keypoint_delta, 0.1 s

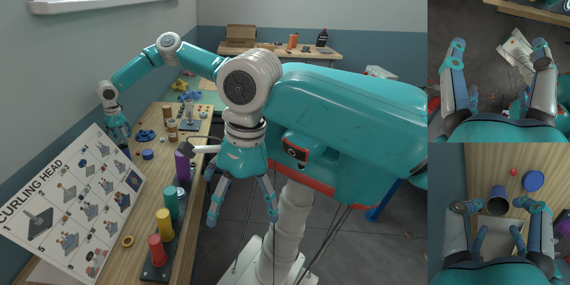R -392 531 783, 1 100 -1, 76 -1 -65, 63, tips 0 -38 124, 39 0 123, 0 39 124, -39 0 123. L 49 307 276, 0 100 0, -76 0 65, 126, tips 0 73 123, 73 0 123, 0 -73 123, -73 0 123. Base. Camera 663, 1 57 82, 100 -2 0

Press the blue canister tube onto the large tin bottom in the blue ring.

R501501500496500503503500498t500500500i500500500m500500500r500500500 L500500500 B500500500
